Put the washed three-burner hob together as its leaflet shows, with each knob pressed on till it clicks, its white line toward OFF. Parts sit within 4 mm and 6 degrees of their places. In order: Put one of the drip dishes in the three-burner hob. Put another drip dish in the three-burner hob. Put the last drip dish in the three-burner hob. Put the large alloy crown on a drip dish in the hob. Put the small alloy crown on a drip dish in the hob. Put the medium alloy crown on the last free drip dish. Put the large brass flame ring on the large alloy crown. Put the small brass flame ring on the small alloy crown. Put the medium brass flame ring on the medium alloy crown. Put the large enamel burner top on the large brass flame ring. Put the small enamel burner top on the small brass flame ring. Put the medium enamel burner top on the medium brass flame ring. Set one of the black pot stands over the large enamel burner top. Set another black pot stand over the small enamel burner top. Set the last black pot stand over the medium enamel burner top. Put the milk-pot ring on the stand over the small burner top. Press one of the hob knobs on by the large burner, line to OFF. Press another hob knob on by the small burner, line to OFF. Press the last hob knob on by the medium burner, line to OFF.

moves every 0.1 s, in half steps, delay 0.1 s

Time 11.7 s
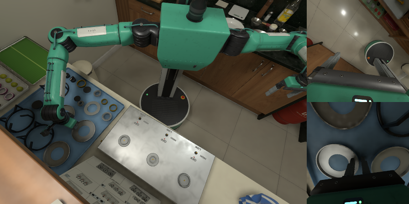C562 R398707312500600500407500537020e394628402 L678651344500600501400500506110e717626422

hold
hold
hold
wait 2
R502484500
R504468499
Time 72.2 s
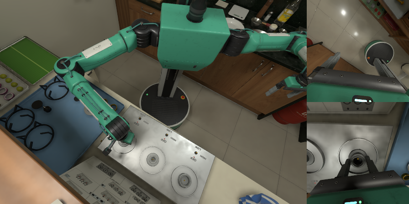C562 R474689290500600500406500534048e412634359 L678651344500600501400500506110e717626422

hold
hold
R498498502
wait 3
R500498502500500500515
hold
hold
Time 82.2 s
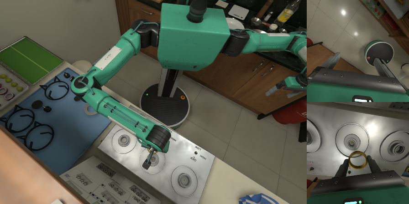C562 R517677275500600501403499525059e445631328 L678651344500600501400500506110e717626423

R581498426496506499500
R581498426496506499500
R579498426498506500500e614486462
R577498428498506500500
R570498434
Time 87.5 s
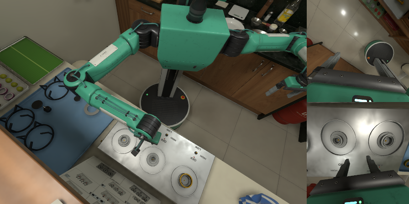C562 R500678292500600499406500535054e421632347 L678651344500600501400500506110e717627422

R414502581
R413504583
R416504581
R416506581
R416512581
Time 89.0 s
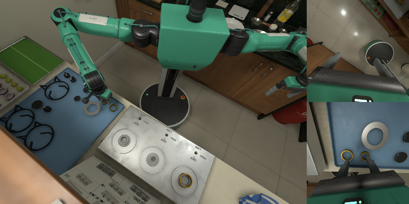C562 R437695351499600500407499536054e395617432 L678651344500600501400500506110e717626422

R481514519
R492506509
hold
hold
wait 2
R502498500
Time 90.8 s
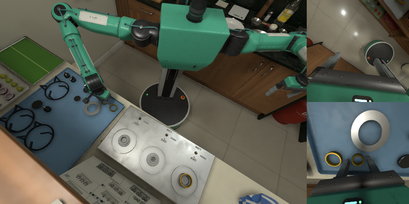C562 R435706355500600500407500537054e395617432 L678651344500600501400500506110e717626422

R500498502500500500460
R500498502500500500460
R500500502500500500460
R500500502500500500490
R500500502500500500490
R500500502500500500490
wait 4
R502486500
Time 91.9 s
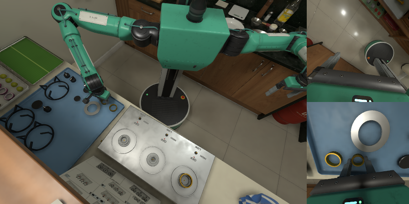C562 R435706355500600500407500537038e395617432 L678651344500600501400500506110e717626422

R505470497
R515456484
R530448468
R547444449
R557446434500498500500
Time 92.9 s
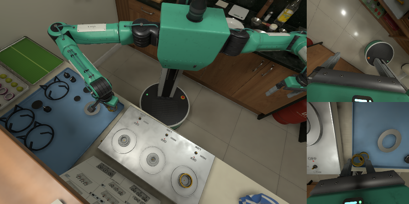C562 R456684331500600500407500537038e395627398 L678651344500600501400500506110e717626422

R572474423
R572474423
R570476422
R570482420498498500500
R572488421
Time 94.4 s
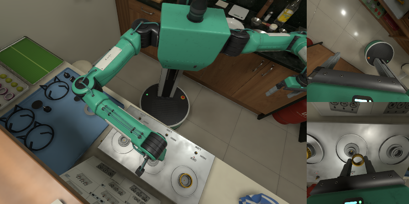C562 R511677270500600501406500534038e442631330 L678651344500600501400500506110e717626423

hold
R500498498
hold
R498498502
R498502502
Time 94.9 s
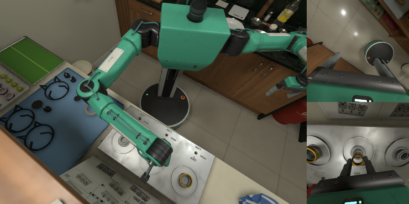C562 R513677267500600500406500534038e444631329 L678651344500600501400500506110e717626423

R498516502
R496528501e497512504
R496528501e497510504
R498520502e500508502
R499514504e500508502
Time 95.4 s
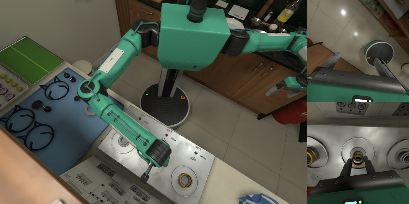C562 R513683267500600500406500533038e444633329 L678651344500600501400500506110e717626423

R499510504e500508502
R498506502e500506502
R498504502e500500500
R498502502
R498500502
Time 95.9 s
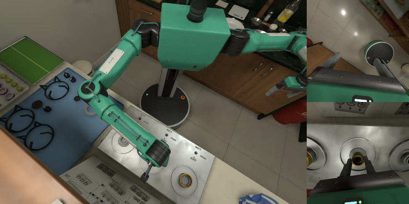C562 R513686267500600500406500534038e443634329 L678651344500600501400500506110e717627422

R498502502
hold
hold
R498498502
hold
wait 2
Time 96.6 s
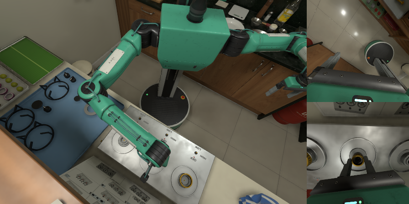C562 R513685267500600500406500534038e443634329 L678651344500600501400500506110e717626422

R498498502500500500516
hold
hold
hold
R499494504
R497484504
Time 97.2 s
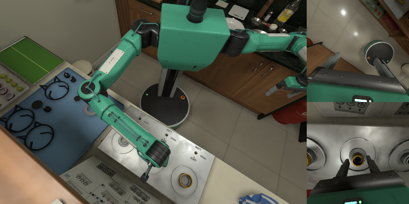C562 R513685267500600500406500533054e444634329 L678651344500600501400500506110e717626422

R492472511498500498500
R480462525
R465462543500498500510
R449474563500496500500
R439486577500496500500
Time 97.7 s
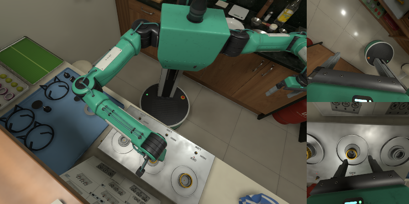C562 R506677275501600499405501532064e434631335 L678651344500600501400500506110e717626422

R433496584502496500500
R433500584502496500500e428494565
R433504584502496500500
R431506584502496500500
R431508584502496498500
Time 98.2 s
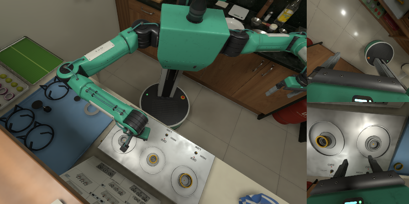C562 R489677296500600499404500529064e415631353 L678651344500600501400500506110e717627422

R431508584502496498500
R433508584500496500500
R436510583500496500500
R436516581502496500500
R436524581502496500500
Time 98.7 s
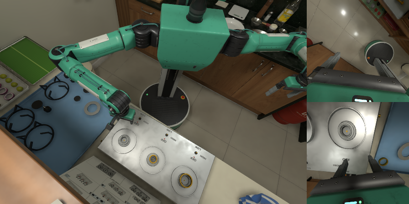C562 R471680318501600499403501525064e401630379 L678651344500600501400500506110e717627422

R436530581502496500500
R436532579500496500500
R439534577500496500500
R444540572
R454546557502498500500
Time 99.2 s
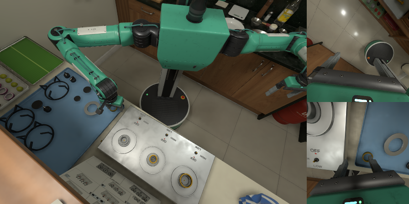C562 R455690338500600499402501522064e394626408 L678651344500600501400500506110e717627422

R467544541
R479536527500498500500
R489524518
R494510509
hold
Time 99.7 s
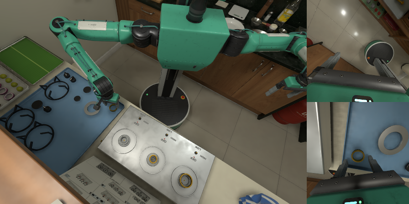C562 R450698344500600500402500520064e393624416 L678651344500600501400500506110e717627422

hold
R502516502e500494490 Le499488504
R502534502
R502538502500498500500
R500530502
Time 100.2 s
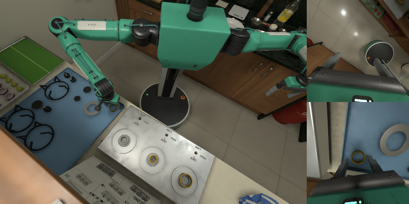C562 R450704345500600500402500520064e393624414 L678651344500600501400500506110e717625423

R500518502
R500510502
hold
hold
R500498502500500500460
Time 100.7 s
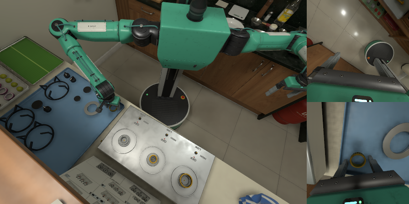C562 R450707345500600500402500520064e393625413 L678651344500600501400500506110e717625423

R500498502500500500460
R500498502500500500460
R500500500500500500490
R500500500500500500490
R500500502500500500490
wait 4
R500484500
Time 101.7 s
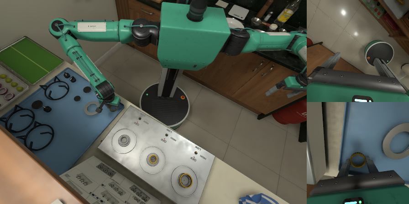C562 R450707344500600500402500520049e393625413 L678651344500600501400500506110e717625423

R502468498
R506448489500502500500
R512432476
R522422455500504502500
R529422436500506502500
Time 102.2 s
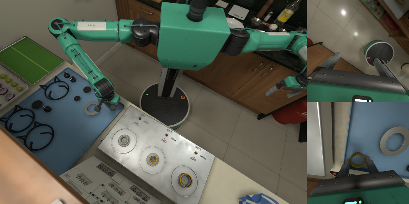C562 R452695341500600500402500521049e394625410 L678651344500600501400500506110e717625423

R536434419500506500500
R542450408500506500500
R545462402500508500500e527514385
R545468400498508500500
R545474400498508500500
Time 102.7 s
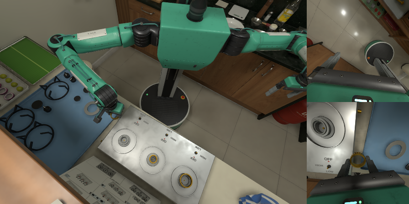C562 R462681317500600501404500527049e399629382 L678651344500600501400500506110e717625422

R545482402498508500500
R541490411498506502500
R535496425498506502500
R523500445
R514500464498502500500e522498467
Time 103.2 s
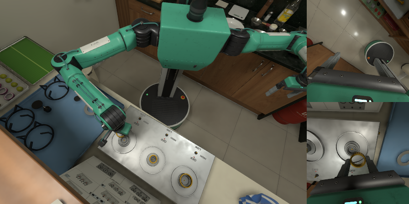C562 R473678294500600501406500533049e410632360 L678651344500600501400500506110e717625423

R507500485
R500498498
hold
R500498502
R500500502
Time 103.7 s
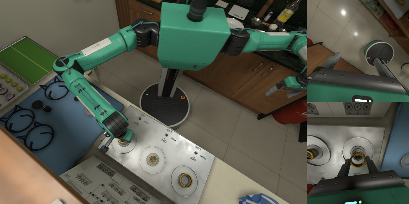C562 R474678290500600500406500534049e412631359 L678651344500600501400500506110e717625423

R498514502
R498528502500500498500
R498528502
R498518502
R500512502
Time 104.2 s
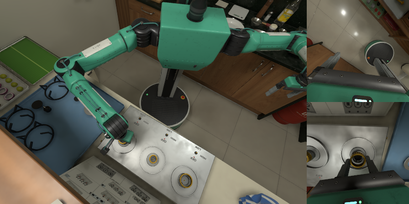C562 R474683290501600500406501534049e412634359 L678651344500600501400500506110e717625423

R500512502
R500508502
R500504502
R500502502
hold
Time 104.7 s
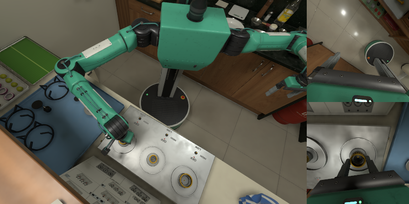C562 R474685290501600500406501534049e412635359 L678651344500600501400500506110e717625423

R498502502
hold
hold
R500498502
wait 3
R498498502500500500515
hold
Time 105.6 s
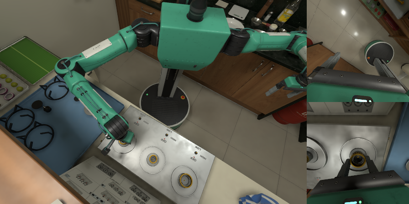C562 R474685290501600500406501534049e412635359 L678651344500600501400500506110e717625423

hold
hold
R500494502
R497484504
R489470508
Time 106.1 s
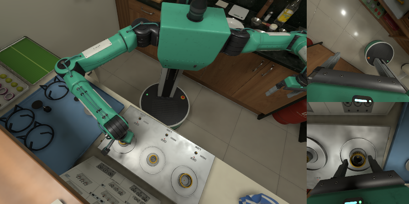C562 R474685290501600500406501534064e412634359 L678651344500600501400500506110e717625423

R467460515500498500500
R443462525500496500510
R417474537500496500500
R399486544500494500500
R393496545500494500500
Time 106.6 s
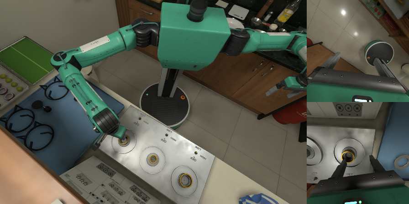C562 R460677296500600500405500531074e403630373 L678651344500600501400500506110e717625423

R395502546500494500500
R395506546502494500500
R395506546502492500500
R395508546500492500500
R395508546500494500500
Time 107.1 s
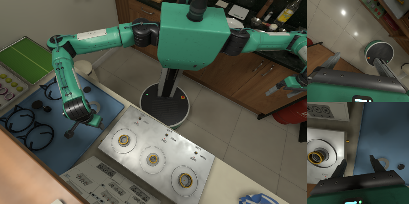C562 R432678307501600501403501525074e396627395 L678651344500600501400500506110e717625423

R393508545500494502500
R395508546500494502500
R395508546500494500500
R395508546500494500500
R395508546500494500500
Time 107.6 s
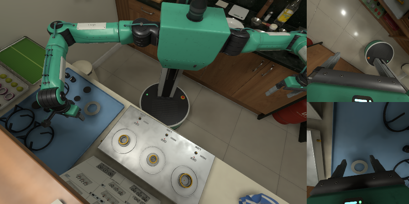C562 R404680319501600500402501519074e393623413 L678651344500600501400500506110e717625423

R397508546500494502500
R395508546500494502500
R397508546500492500500
R395508546500492500500
R395508546500494502500
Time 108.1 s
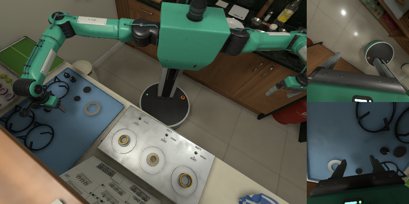C562 R376683330501600500401501512074e394619422 L678651344500600501400500506110e717625423

R395508546500494502500
R397508546500494502500
R397508546500494502500
R402510543500494502500
R413510536500494500500
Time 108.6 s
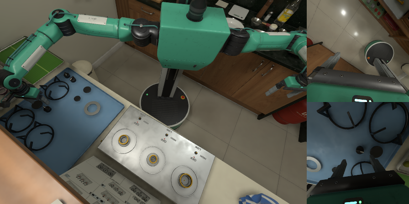C562 R348686342500600500400500507074e394619422 L678651344500600501400500506110e717625423

R430508529
R452506520502496502500
R471502514
R489500506
hold
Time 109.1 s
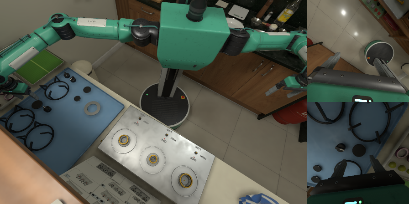C562 R334688348500600501400500503074e393621418 L677651344500600501400500506110e717625423

hold
hold
hold
R500526498498500500500
R499556496
R497570493
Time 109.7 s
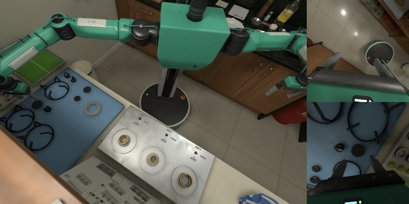C562 R334692347500600500400500503074e393622417 L678651344500600501400500506110e717625423

R497564491
R501548496
R502526500
R501512504
R502506502
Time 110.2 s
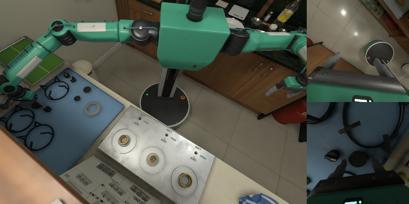C562 R333705346500600500400500503074e393626413 L677651344500600501400500506110e717625423

hold
hold
R502496500500500500460
R502496502500500500460
R500498502500500500460
